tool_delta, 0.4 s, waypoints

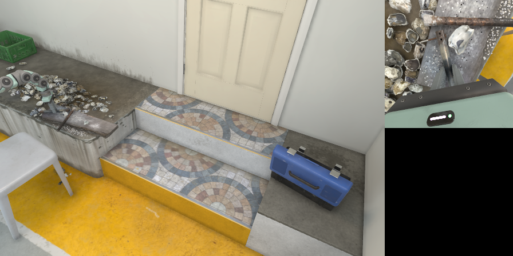R -1000 1266 1658, 12 99 2, 16 0 -99, 21. Base. Camera 1734, 3 64 76, 100 -4 0

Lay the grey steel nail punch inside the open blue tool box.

R505493388500500500479 B500500500
